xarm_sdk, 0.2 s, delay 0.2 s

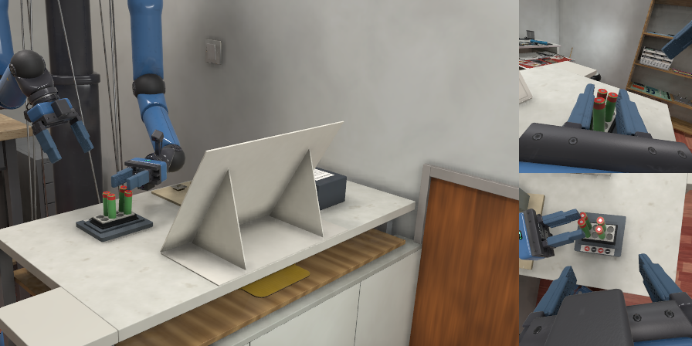R 511 -32 174, 39 37 -84, 69 -73 0, 94. L 552 81 102, 75 -67 0, -67 -75 -1, 33. Base. Camera 1901 -63 562, -90 32 -31, 33 94 4
right.set_servo_cartesian([511.2, -31.8, 174.0, -179.7, -32.6, 43.3])
right.set_gripper_position(850)
left.set_servo_cartesian([551.8, 81.2, 102.4, -116.1, -89.5, -105.6])
left.set_gripper_position(299)
base.move(0.0, 0.0, 0.0)

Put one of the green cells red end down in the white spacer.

left.set_servo_cartesian([538.0, 101.0, 116.3, -108.8, -82.6, -116.8])
base.move(-0.1, -0.1, 0.0)
